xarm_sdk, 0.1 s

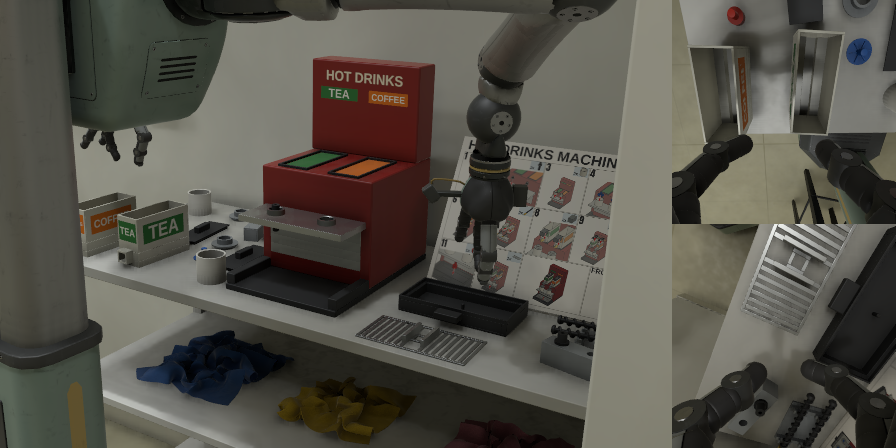R 448 -360 141, 5 3 -100, 82 57 6, 26, tips 0 -23 145, 23 101 131, 0 21 147, -23 101 131. L 411 405 212, 0 0 -100, -1 -100 0, 49, tips 0 34 145, 23 -103 129, 0 -32 146, -23 -103 129. Base. Camera -630 -861 576, 77 56 -30, 59 -81 2
right.set_servo_cartesian([448.3, -360.0, 141.4, 176.8, 0.2, 124.6])
right.set_gripper_position(175)
right.move_thumb(0.0, -22.8, 145.0)
right.move_index(23.0, 101.0, 130.7)
right.move_middle(0.0, 21.0, 146.7)
right.move_ring(-23.0, 101.0, 130.7)
left.set_servo_cartesian([410.7, 405.0, 211.6, 179.9, 0.1, -0.5])
left.set_gripper_position(332)
left.move_thumb(0.0, 34.4, 144.9)
left.move_index(23.0, -102.8, 128.9)
left.move_middle(0.0, -32.5, 146.3)
left.move_ring(-23.0, -102.8, 128.9)
base.move(0.0, 0.0, 0.0)

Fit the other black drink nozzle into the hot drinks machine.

right.set_servo_cartesian([465.2, -421.3, 129.6, 178.4, -0.1, 111.1])
right.set_gripper_position(171)
right.move_thumb(0.0, -22.5, 145.1)
right.move_index(23.0, 103.3, 128.5)
right.move_middle(0.0, 21.2, 146.2)
right.move_ring(-23.0, 103.2, 128.5)
left.set_servo_cartesian([410.9, 405.3, 211.2, 179.9, 0.1, -0.5])
left.set_gripper_position(335)
left.move_thumb(0.0, 34.3, 145.0)
left.move_index(23.0, -102.6, 128.7)
left.move_middle(0.0, -33.0, 146.1)
left.move_ring(-23.0, -102.6, 128.7)
